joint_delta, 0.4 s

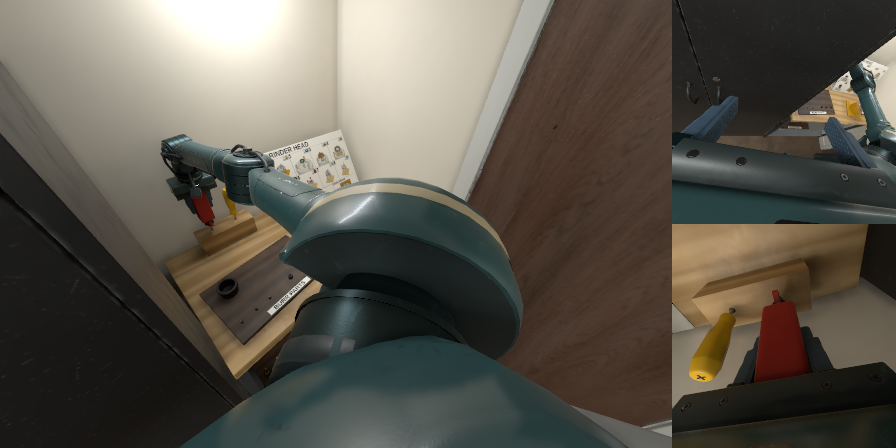R joints 83 35 -76 18 -104 72 -170, 647 -522 167, 25 -13 -96, 45 89 0, 42. L joints 115 65 -41 121 -60 91 44, 295 182 587, 54 -59 -60, -60 -77 21, 110. Torso joints 487. Base. Head -73 39. Camera 55 -82 577, 23 -74 -63, -95 -30 0

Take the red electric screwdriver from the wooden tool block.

R514517496535496520517490 L500502501501502500500500 B500500500
